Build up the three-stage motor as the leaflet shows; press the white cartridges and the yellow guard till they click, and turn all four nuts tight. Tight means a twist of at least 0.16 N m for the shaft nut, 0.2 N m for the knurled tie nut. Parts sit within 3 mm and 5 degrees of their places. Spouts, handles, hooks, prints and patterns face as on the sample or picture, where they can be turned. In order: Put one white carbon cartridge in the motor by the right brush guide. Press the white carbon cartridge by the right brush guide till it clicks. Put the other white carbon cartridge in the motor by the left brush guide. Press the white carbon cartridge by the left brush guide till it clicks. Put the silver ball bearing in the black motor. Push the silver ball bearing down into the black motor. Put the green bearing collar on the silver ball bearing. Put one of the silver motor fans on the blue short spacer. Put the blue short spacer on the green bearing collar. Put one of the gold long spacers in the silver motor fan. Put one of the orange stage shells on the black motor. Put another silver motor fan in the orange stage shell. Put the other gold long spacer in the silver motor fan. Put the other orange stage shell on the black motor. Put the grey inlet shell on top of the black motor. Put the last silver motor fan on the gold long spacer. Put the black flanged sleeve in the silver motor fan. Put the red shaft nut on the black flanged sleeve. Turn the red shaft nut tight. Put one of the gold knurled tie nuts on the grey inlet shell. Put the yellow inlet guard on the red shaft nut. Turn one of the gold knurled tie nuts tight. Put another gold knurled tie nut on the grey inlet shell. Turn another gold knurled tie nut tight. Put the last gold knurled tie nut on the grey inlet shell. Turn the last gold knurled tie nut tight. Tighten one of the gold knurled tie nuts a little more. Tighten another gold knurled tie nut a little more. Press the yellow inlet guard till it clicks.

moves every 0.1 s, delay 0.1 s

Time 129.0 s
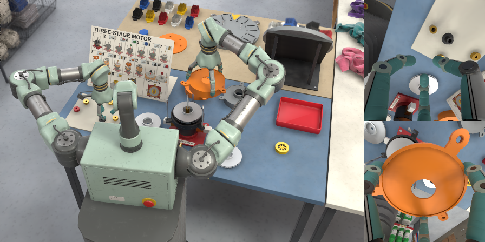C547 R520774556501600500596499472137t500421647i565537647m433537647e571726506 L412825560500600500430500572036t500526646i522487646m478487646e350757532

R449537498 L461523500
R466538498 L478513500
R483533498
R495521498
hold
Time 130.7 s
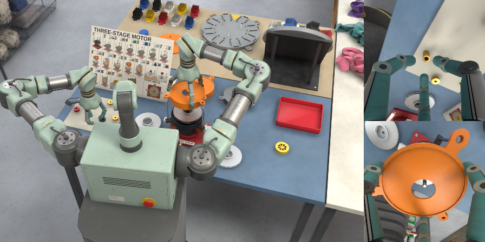C547 R503790556500600500596500472137t500421647i565537647m433537647e562736518 L400833561500600500430500572036t500526646i522487646m478487646e341762524

Rt500533504i449475498m552472498
R501500499 L501500499
R502503499500501500500 L502507501
R502507498 L503515503
R502509498e502512503 L502522503
R501509498 L502525502
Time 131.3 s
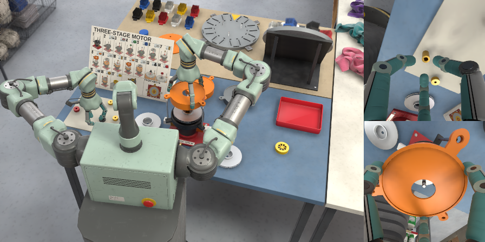C547 R504791556500600500596500471137t500421647i565537647m433537647e562736518 L400835561500600500430500572036t500526646i522487646m478487646e342763524

L501522500
L501516499
L500509499
hold
hold
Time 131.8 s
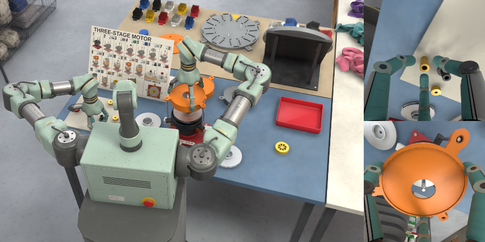C547 R504794556500600500596500471137t500421647i565537647m433537647e563739518 L400844562500600500430500572036t500526646i522487646m478487646e343768525

R501499499
hold
L501498498
R501504499
R501512498
R501525498
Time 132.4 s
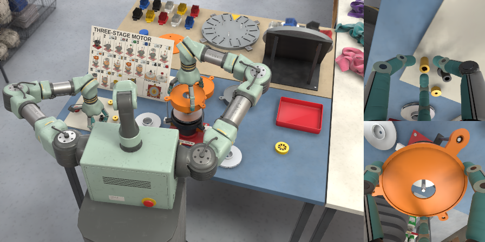C547 R504794556500600500596500471137t500421647i565537647m433537647e563739518 L400844562500600500430500572036t500526646i522487646m478487646e343768525

R501537498
R500544499
R501543499
R500535499
R501524498
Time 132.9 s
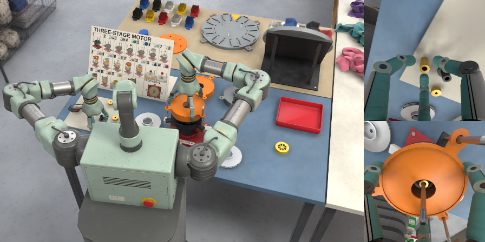C547 R504810556501600500596499471137t500421647i565537647m433537647e564748520 L400844562500600500430500572036t500526646i522487646m478487646e343768525

R500514498
hold
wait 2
R501500499t499522505i464483503m537481503
R501498499500499500500t500506502i490495503m511494503
R501490499t500499500i501500500m499500500
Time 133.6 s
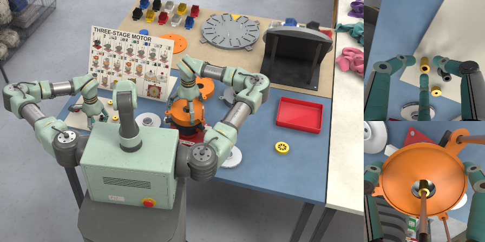C547 R504815556500600500596500471138t500421646i566537647m433537647e564753520 L400844562500600500430500572036t500526646i522487646m478487646e343768525

R501478499500500500500t500498500i502501500m498501500
R501458499500501500500t500497500i502501500m498501500
R500443499t500497500i503502500m497502500
R500433498t500496499i505503499m496503499
R500433498t500498499
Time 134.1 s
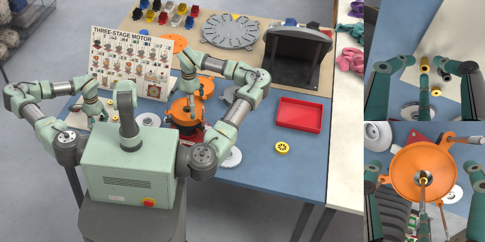C547 R504802556500600500596500471142t500416646i570539647m429540646e564746519 L400844562500600500430500572036t500526646i522487646m478487646e343768525

R500442498i502502498m499502499
R500457498
R500474499
hold
R501495499i501501500
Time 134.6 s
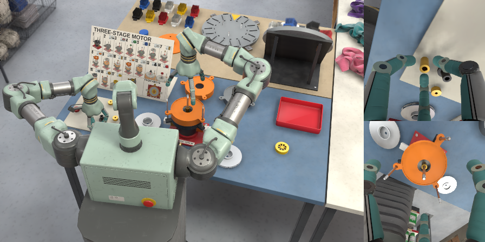C547 R504783556500600500596500471142t500415645i573542645m427542645e562732516 L400844562500600500430500572036t500526646i522487646m478487646e343768525

hold
hold
R510501497t500507502i497499502m504498502
R520504496t500515501i490494501m511494501
R537508494t500514501i489494501
R550513491t500511500i490494500m510494500
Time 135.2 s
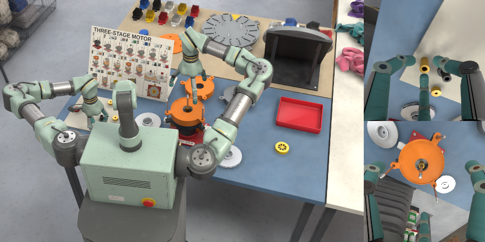C547 R508784556500600500596500471132t500427647i565538647m436537647e565732514 L400844562500600500430500572036t500526646i522487646m478487646e343768525

R558518487t500507500i490494500m509495500
R559523483i489494500m510494500
R555529477t500504500i489494500m510494500
R550534472t500504500i489494500m510494500
R542539467t500506500i489494500m510494500
